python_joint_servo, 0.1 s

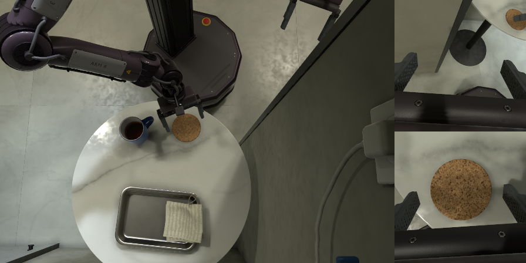R joints -4 68 -60 109 7 -48 -85, 326 -333 773, 43 -18 -88, -38 -92 0, 110. L joints -1 43 -22 113 -54 -14 -131, 410 79 936, 27 -70 -66, -82 -53 22, 110. Torso joints 838. Camera 523 -452 1773, -14 12 -98, 70 71 -1
right.servo_j([-0.075, 1.180, -1.046, 1.895, 0.115, -0.837, -1.489])
right.gripper.move(0.110)
left.servo_j([-0.015, 0.754, -0.376, 1.973, -0.944, -0.243, -2.285])
left.gripper.move(0.110)
torso.move(0.838)

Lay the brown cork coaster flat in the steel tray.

right.servo_j([-0.067, 1.163, -1.044, 1.868, 0.106, -0.825, -1.490])
